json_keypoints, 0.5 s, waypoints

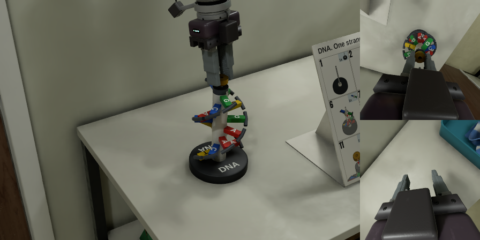R 276 -558 1005, 46 -37 -80, -63 -78 0, 60. L 301 407 1024, -17 -3 -98, -20 98 0, 27. Base. Camera -444 941 1522, 72 -42 -55, -52 -86 -1
{"right": {"points": [220.6, -513.3, 1101.1, 301.0, -527.3, 1004.5, 250.9, -589.3, 1004.6]}, "left": {"points": [321.3, 410.7, 1141.8, 296.0, 429.7, 1023.7, 305.7, 383.5, 1023.6]}, "base": [0.0, 0.0, 0.000]}

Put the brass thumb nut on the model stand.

{"right": {"points": [220.4, -513.3, 1101.1, 300.8, -527.2, 1004.6, 250.7, -589.2, 1004.6]}, "left": {"points": [321.3, 410.6, 1141.4, 293.9, 440.0, 1023.3, 307.8, 373.6, 1023.1]}}
